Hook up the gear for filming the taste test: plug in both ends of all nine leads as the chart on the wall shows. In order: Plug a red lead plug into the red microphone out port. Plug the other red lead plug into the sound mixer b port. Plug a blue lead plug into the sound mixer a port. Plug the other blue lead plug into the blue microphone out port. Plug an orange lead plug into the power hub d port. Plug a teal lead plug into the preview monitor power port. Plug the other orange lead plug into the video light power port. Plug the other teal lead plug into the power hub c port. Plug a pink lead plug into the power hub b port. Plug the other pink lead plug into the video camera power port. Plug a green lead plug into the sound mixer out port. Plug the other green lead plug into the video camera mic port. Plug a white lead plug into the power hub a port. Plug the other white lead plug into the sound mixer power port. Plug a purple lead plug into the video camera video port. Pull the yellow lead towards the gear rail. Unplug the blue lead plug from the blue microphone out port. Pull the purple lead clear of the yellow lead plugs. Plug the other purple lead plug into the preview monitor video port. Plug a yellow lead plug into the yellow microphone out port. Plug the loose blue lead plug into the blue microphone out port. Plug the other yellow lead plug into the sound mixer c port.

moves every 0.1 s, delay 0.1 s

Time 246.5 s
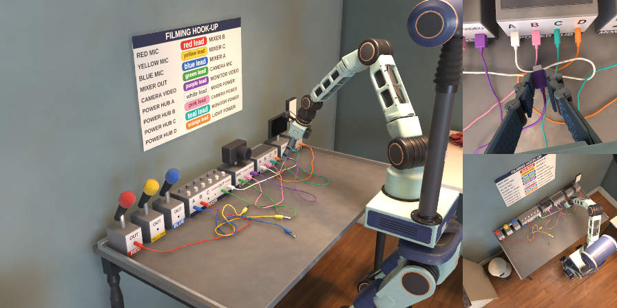C523 R558703722466590526547493588020e625584652

R520513556499508508500
R520515556500508508500
R515518553500508506500
R509519547500506504500
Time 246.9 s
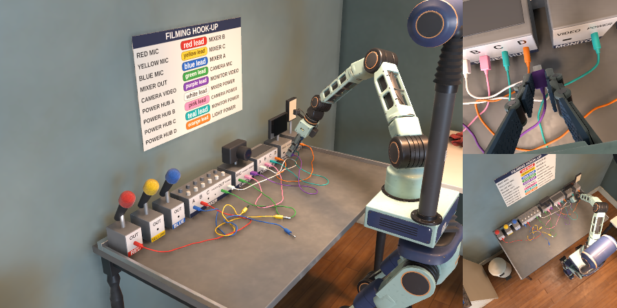C523 R567710746459587529558500582020e634597667

R501516533501504502500
R496511519
R495505507
hold
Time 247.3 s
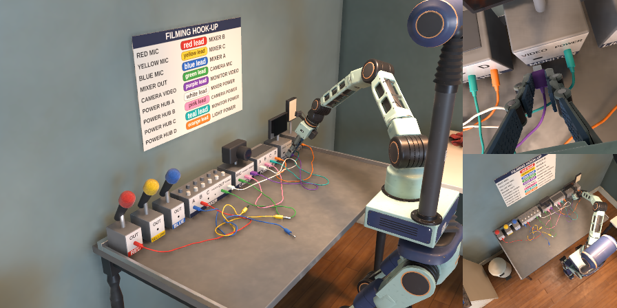C523 R566715756459586531561501580020e633606673

hold
R500499500
hold
R500498502
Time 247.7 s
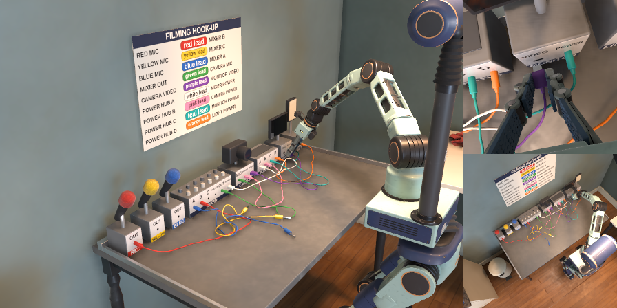C523 R566714756459586531561500580020e633605673

R500497503501501499500
R499496504
R497497503
R496499503
